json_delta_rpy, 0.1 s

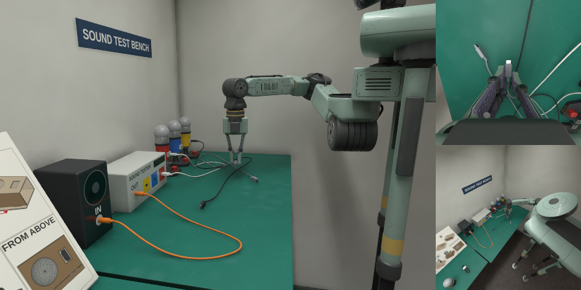R 593 -12 874, -1 0 -100, 92 39 -1, 11. Base. Camera 169 897 1145, 47 -86 -22, -88 -48 -1

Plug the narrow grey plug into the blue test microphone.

{"arm": {"position": {"x": 11.0, "y": -4.1, "z": 4.5}, "rotation": {"roll": 0.2, "pitch": -0.1, "yaw": -6.7}, "grip": 0.00}}
